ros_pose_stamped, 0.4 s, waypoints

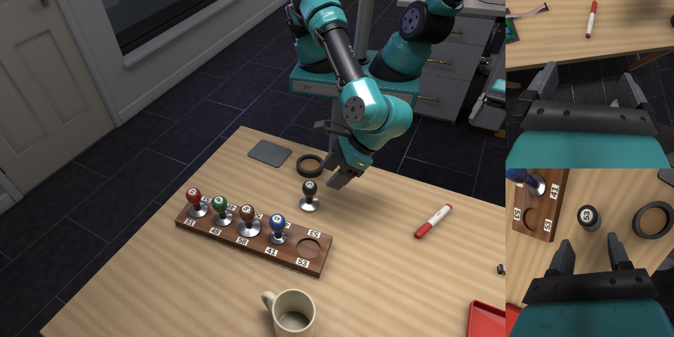R 720 58 113, 24 -49 -84, -91 -42 -1, 54. L 480 403 157, 74 -30 -60, -43 -90 -8, 94. Camera 1308 152 716, -64 -33 -70, -38 92 -9
right_pose: {position: {x: 0.7199, y: 0.0579, z: 0.1129}, orientation: {x: 0.808, y: -0.516, z: 0.243, w: 0.150}}
right_gripper: {position: 0.0543}
left_pose: {position: {x: 0.4804, y: 0.4030, z: 0.1565}, orientation: {x: 0.869, y: -0.216, z: 0.442, w: 0.063}}
left_gripper: {position: 0.0940}

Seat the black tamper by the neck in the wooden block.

right_pose: {position: {x: 0.7307, y: 0.0343, z: 0.0474}, orientation: {x: 0.808, y: -0.516, z: 0.242, w: 0.150}}
left_pose: {position: {x: 0.4805, y: 0.4028, z: 0.1566}, orientation: {x: 0.869, y: -0.216, z: 0.441, w: 0.063}}
